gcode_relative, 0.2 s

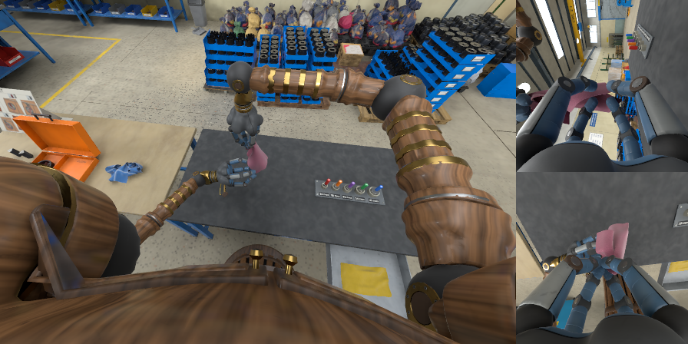R 573 130 1169, -1 -1 -100, -79 -61 1, 7, tips 0 -13 179, 10 -1 180, -2 14 182, -5 1 178. L 539 106 996, 24 -96 14, -66 -27 -70, 31, tips 0 25 179, 26 0 179, 0 -25 179, -25 0 179. Base. Camera 103 13 1742, 50 7 -86, 15 -99 0

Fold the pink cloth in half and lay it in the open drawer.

T1 G91 G1 X0.0 Y0.0 Z0.0 A0.0 B0.0 C0.0 S0.0
T2 G91 G1 X3.0 Y-11.0 Z1.4 A0.0 B0.0 C0.0 S31.0
